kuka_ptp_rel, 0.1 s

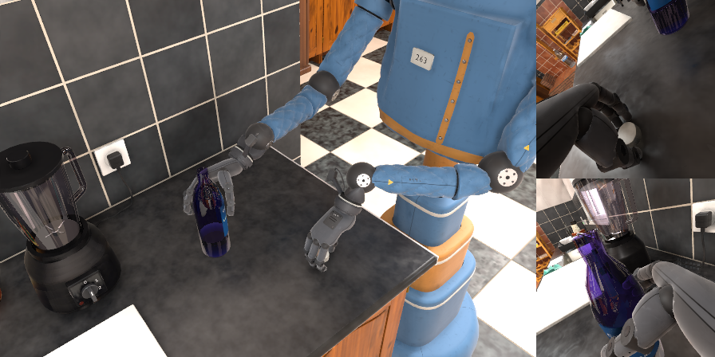R joints 33 9 -20 66 -4 -35 92, 709 -185 141, 60 56 -57, 69 -73 0, 87, tips 17 -5 123, 28 98 124, 6 98 125, -17 98 121. L joints 31 3 -50 73 -4 -67 52, 530 21 16, 0 0 -100, -100 -1 0, 42, tips 17 -18 123, 26 -76 125, 6 -76 125, -15 -77 121. Torso joints 551. Camera 1073 535 879, -47 -61 -64, -77 64 -5

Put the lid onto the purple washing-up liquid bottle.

R: GRIP(76.0)
R: SET_thumb({thumb_x 0.0, thumb_y 0.9, thumb_z 0.0})
R: SET_index({index_x -0.1, index_y -1.0, index_z 0.1})
L: GRIP(32.7)
